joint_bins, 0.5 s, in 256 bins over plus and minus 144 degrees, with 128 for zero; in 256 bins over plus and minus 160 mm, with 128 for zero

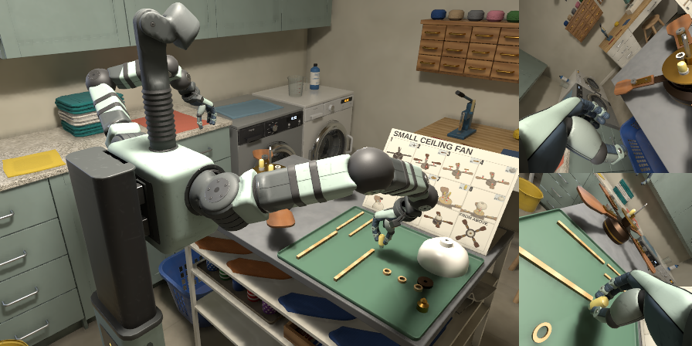R joints 128 53 22 80 21 -52 -118, 502 -361 76, 0 -1 -100, 27 96 -1, 11, tips 12 27 104, 21 50 106, 6 51 105, -8 36 47. L joints 170 62 44 123 79 -9 -28, 426 330 282, 0 0 -100, -99 -17 0, 48, tips 13 -9 104, 17 -70 106, 4 -70 105, -10 -71 103. Torso joints 727. Base. Camera -389 -785 712, 63 65 -42, 71 -70 -1

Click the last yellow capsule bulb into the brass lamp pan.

125 118 137 128 127 132 141 0 128 128 128 128 128 128 128 128 128 128 128 128 128 128 128 128 128 128 128 152 128 128 128 128 128 128 128 128 128 128 128 128 128 128 128 128
